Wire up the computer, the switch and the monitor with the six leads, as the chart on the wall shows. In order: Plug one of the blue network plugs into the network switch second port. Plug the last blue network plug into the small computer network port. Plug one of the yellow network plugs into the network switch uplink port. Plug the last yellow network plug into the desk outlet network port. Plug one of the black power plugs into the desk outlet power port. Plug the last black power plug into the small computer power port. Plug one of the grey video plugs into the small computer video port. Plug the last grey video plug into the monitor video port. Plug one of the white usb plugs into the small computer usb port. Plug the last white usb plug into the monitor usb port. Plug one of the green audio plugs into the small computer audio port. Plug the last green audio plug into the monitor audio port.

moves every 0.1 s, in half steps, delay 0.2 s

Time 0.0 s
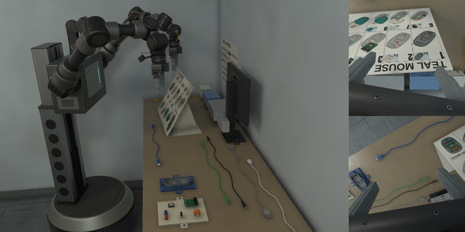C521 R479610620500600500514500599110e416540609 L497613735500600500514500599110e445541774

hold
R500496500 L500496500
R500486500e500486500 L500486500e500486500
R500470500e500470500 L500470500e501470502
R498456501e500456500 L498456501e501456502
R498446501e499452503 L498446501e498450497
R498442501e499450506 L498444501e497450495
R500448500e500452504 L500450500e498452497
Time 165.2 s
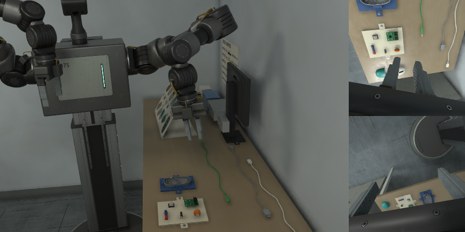C521 R391587522500600500503500600110e329494517 L513621504516598493596482479026e539531551

B552500500
B544500500
R499498506 B534500500
L499496506 B523500500
B512500500
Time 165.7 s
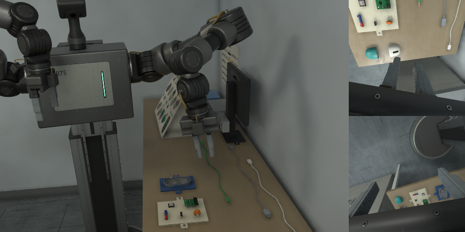C521 R397587492499600501503499600110e335494488 L519622474516598493596482479026e545531522

B504500502
B500500509
B499500518
B499500528
L503502501 B500500536
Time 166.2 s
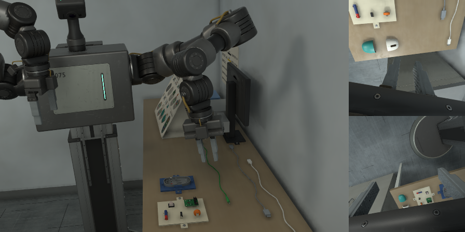C521 R398587487500600500502500600110e337494481 L521621470517598493596482480026e547531517

B500500544
B500500552
R501500502 L501498502 B500500559
B500500564
L501500502 B500500570
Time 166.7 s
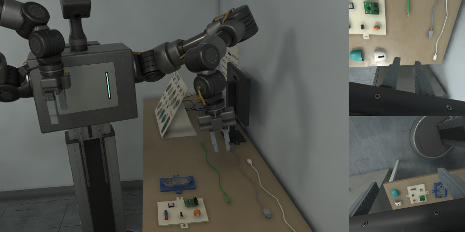C521 R410587486500600500488500599110e350494472 L533621487517598495598482494026e553531537

B500500574
R501498502 L501500502 B500500578
B500500582
B500500583
B500500583
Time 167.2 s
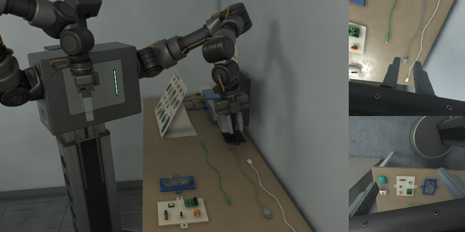C521 R429587489499600500466500594110e377494460 L548621519518598499597482517026e555531577

R498500501500498500500 L498500501 B500500582
B500500581
B500500580
B500500577
R500500500 B500500572
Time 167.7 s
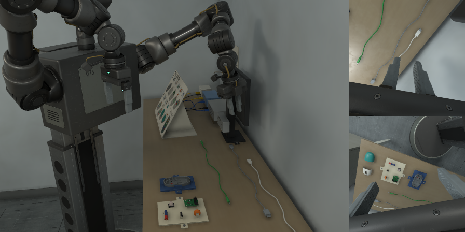C521 R453587501499600500436500577110e411494456 L556621569517598505586482548026e545531621

B500500567
B500500559
B500500552
L501498497 B500500545
B500500538
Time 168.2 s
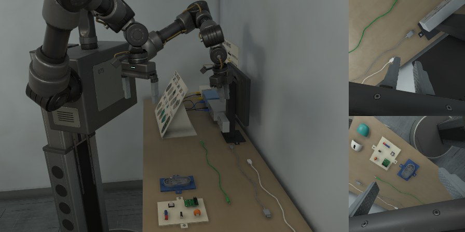C521 R467587514499600500419500559110e439494461 L551621605515598509572482567026e526531655

R499500498 L501500497 B500500529
B500500520
B500500512
R498500497500502500500 L500498496
hold
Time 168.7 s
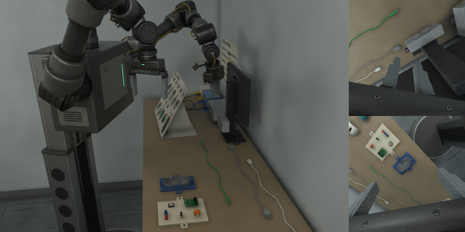C521 R474587524500600500411500546110e452494466 L544621625514598511561482577026e514531670

hold
hold
hold
L506520494500510500503
L513544487502522499500
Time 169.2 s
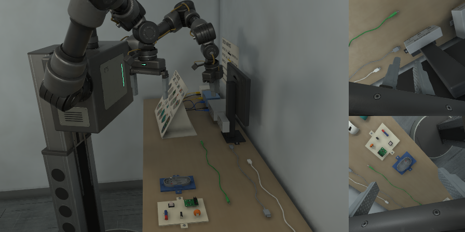C521 R474587524500600500411500546110e453494466 L544621626514598512561482578026e513531670

L521576477504540500500
L530600469506552498500
L534618464505560497500
L536622463505564497500e543596475
L534618467504562495500e534608486
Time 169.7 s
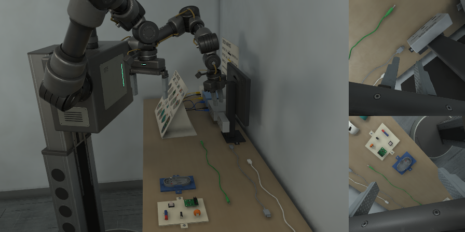C521 R474587524500600500411500546110e453494466 L546632623516598511574481564029e519539666

L530610472504556495500e524600492
L522586482501542494500e512572497
L516558488500530496500
L507528493501516497500
hold
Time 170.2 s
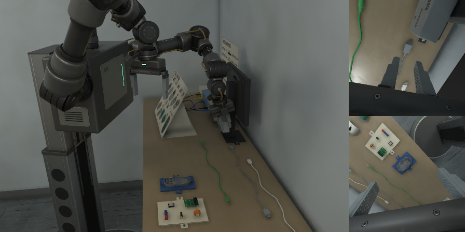C521 R475587524500600500411500546110e453494466 L555662614523597504596477517029e527561661

hold
L500500500
hold
hold
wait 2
L498498501
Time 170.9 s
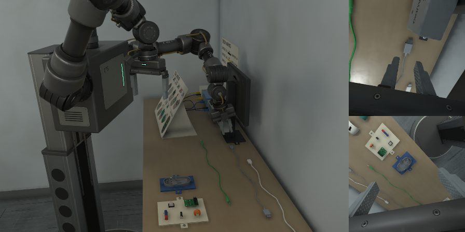C521 R474587524500600500411500546110e453494466 L556666613524597503596476510029e527564661

hold
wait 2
L506520498504500500500
L512542497512500500500
L518562498514500500500
L521566499513500499500e515556460
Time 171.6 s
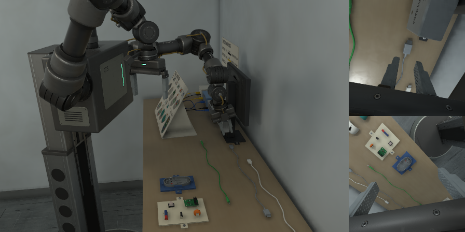C521 R474587524500600500411500546110e453494466 L557668613524597505596475510029e528565660

L517562504509500499500e507558477
L513554506
L510540505
L507526503
L503512501
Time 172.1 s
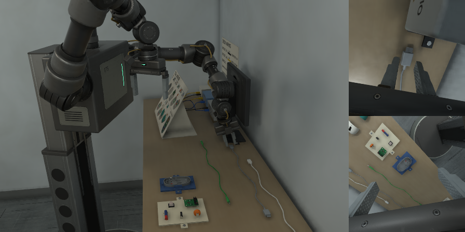C521 R475587524499600500411500546110e453494466 L561682614524596513596475508029e531577651

hold
hold
L498500501500500500472
hold
hold
hold
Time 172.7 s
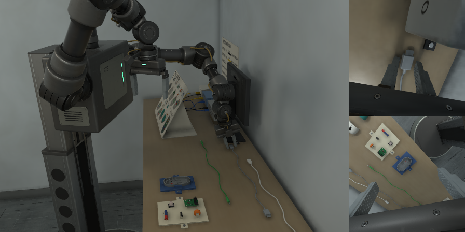C521 R474587524500600500411500546110e453494466 L561685614524596512596474508029e531579651

hold
hold
L482498497
L466498495
L456498494
L459498495
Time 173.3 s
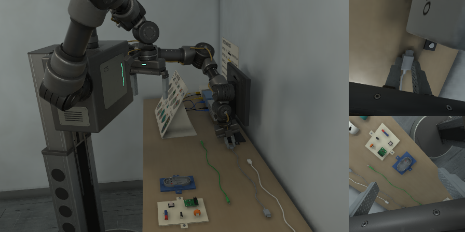C521 R475587524499600500411500546110e453494466 L560685614524596512596475508020e530579651

L473500498
L488500500500500500510
hold
hold
hold
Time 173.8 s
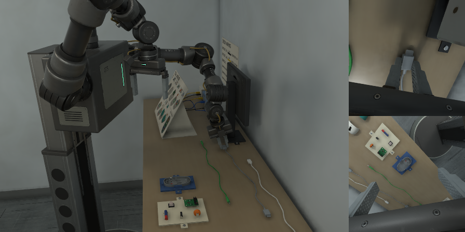C521 R474587524500600500411500546110e453494466 L552685613525596512596474508020e530580652

hold
hold
L500502500500500514500
L501506502498500530500
L503508501497500537500
L500508500496500535500
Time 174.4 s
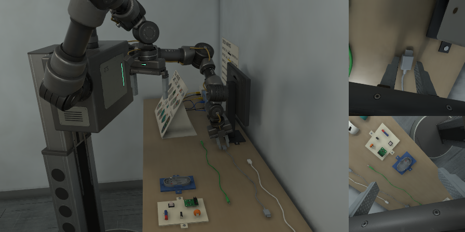C521 R474587524500600500411500546110e453494466 L552685613522597512597477508030e530580652

L499504498497500521500
L500502500498500508500
L500500500
hold
hold
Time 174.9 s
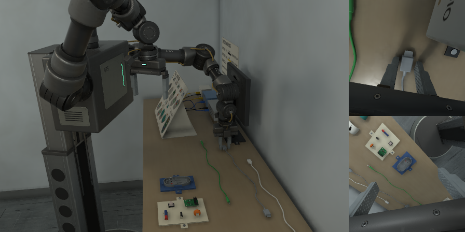C521 R475587524499600500411500546110e453494466 L553687614500599510600500508030e531580649

L500500500500500500471
hold
hold
hold
hold
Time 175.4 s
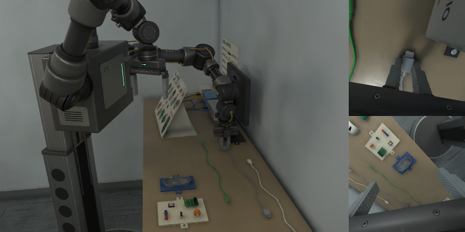C521 R475587524500600500411500546110e453494466 L553687614499599510600500508019e531581649

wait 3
L500480500e503480498
L498462501
L495452503
L486460509
L480466517500502500500
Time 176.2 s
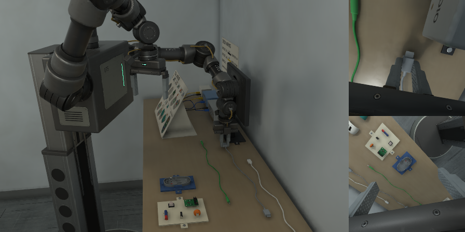C521 R475587524499600500411500546110e453494466 L553682614500599510600500508019e531577650

L470470528500504500500
L458474550501508502500
L450476571501510502500
L455480590500514500500
L465482598498518501500
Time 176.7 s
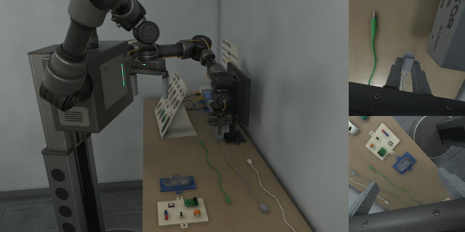C521 R475587524499600500411500546110e453494466 L547675619500599511600499505019e528571659

L474488601499522503500e446486586
L481490602501526502500e440496585
L486492601500532500500e433504585
L489492606502540499500e426506585
L491496610502548499500e423502577
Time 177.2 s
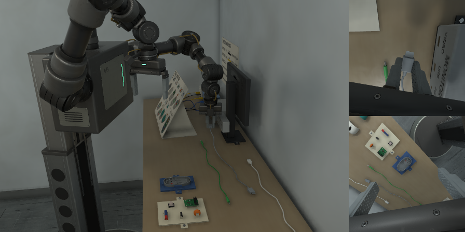C521 R475587524500600500411500546110e453494466 L539670646501599510599500486019e516568681

L494498610502554499500e420508572
Re496502500 L499498612500562500500e415514568
L500498609500568500500e420512557
L503502607502572499500
L503506602502572499500
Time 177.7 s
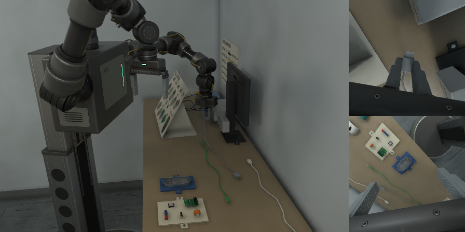C521 R475587524500600500411500546110e453494466 L538670673506600508583500444019e496570701

L496508599501574497500
L488506597501574497500
L483502589501568497500
L485498578502558499500
L493506556502542499500
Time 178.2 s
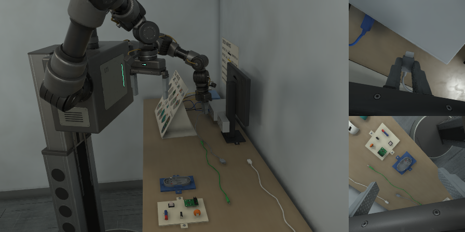C521 R475587524499600500411500546110e453494466 L537671696510599504540500408019e480573711

L502518534502526499500
L512530516500514500500
L517532508
L512520504
hold
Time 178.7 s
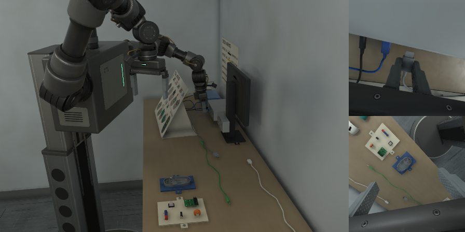C521 R474587524500600500411500546110e453494466 L537674709512599501508500400019e476574713

hold
L499498498
hold
hold
hold
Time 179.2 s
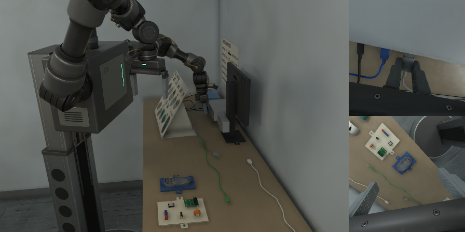C521 R474587524500600500411500546110e453494466 L538677709512599500508500400019e478574712

L502502499
L505502497
L508500497
L512500500
L512500500
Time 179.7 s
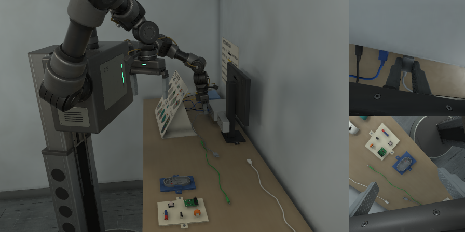C521 R474587524500600500411500546110e453494466 L539677709512599500508500400019e479574711

L513500501
L514500500
L515500502
L518500503
L520502502
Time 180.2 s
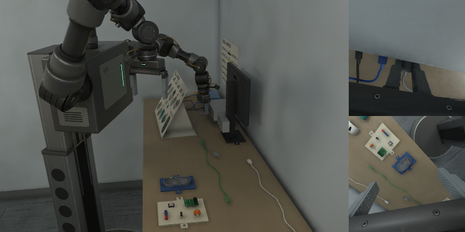C521 R474587524500600500411500546110e453494466 L541677709511599500508500400019e481574710

L524502501
L527502502
L527502502
L527502502
L532502501
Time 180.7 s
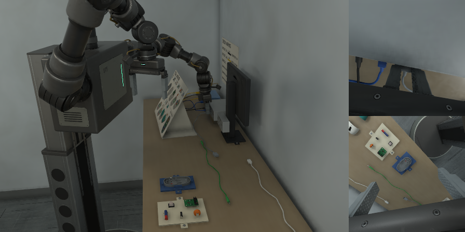C521 R474587524500600500411500546110e453494466 L542677709509600500507500400019e484574709

L534502502
L504506502500500500500
hold
hold
hold
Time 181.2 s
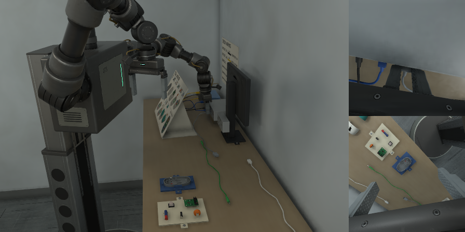C521 R474587524500600500411500546110e453494466 L542677709508600500508499400019e485574708

hold
R504500502 L506506501
L503502501
hold
hold
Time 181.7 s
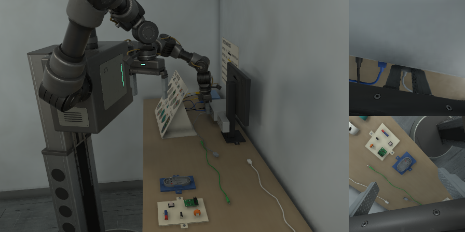C521 R474587524500600500411500546110e453494466 L542677709509600500507500400019e484574709

hold
L500500500
hold
hold
hold
L500500500500500500510
